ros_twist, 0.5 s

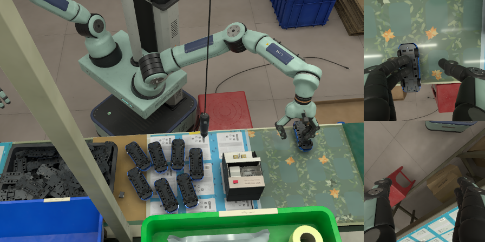R 623 -226 87, 0 0 -100, 0 100 0, 152, tips 0 -92 177, 15 90 178, -15 90 178. L -81 891 55, 19 20 -96, 70 -71 -1, 66, tips 0 45 172, 15 -44 174, -15 -43 172. Camera 750 1076 1293, -39 -39 -83, -67 74 -3

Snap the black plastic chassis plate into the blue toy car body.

right_twist: {linear: {x: 0.000, y: 0.000, z: 0.000}, angular: {x: 0.00, y: 0.00, z: 0.00}}
right_gripper: {position: 0.152}
right_thumb: {thumb_x: 0.000, thumb_y: 0.000, thumb_z: 0.000}
right_index: {index_x: 0.000, index_y: 0.000, index_z: 0.000}
right_middle: {middle_x: 0.000, middle_y: 0.000, middle_z: 0.000}
left_twist: {linear: {x: 0.000, y: -0.001, z: -0.015}, angular: {x: 0.00, y: 0.00, z: 0.00}}
left_gripper: {position: 0.066}
left_thumb: {thumb_x: 0.000, thumb_y: 0.000, thumb_z: 0.000}
left_index: {index_x: 0.000, index_y: 0.000, index_z: 0.000}
left_middle: {middle_x: 0.000, middle_y: -0.001, middle_z: 0.003}
